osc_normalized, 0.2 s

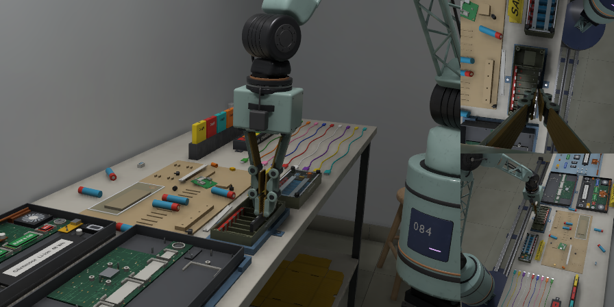R 687 -64 891, 0 0 -100, -46 89 0, 5. Base. Camera 1403 696 1299, -61 -74 -28, -78 63 2

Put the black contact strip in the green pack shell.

[0.007, -0.005, -0.019, 0.000, 0.000, 0.000, 1.00, 0.000, 0.000, 0.000]
